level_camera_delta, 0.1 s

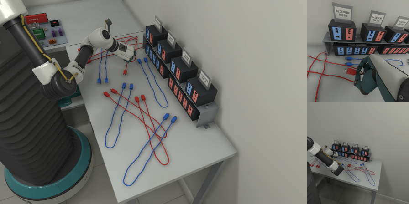R -90 758 978, 2 90 43, 100 1 -6, 0, tips 17 38 106, 20 52 108, 7 45 63, -10 43 56, -22 42 50. Base. Camera 825, 4 75 66, 100 -6 0

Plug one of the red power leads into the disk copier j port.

R515504489500535501500t503511494i501490493m500500500r500500500l501499501 B500500500
